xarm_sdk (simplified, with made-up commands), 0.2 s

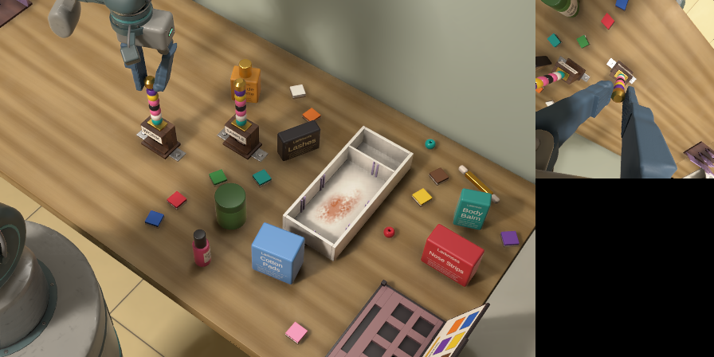R 449 125 170, 1 0 -100, -44 90 0, 19. Base. Camera -119 -652 1176, 44 39 -81, 66 -75 0
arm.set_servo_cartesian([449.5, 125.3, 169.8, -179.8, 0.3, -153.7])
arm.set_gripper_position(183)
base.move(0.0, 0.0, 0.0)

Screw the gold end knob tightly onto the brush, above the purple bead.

arm.set_servo_cartesian([454.5, 126.6, 168.6, -180.1, 0.4, -182.7])
arm.set_gripper_position(147)
base.move(0.1, 0.2, 0.0)
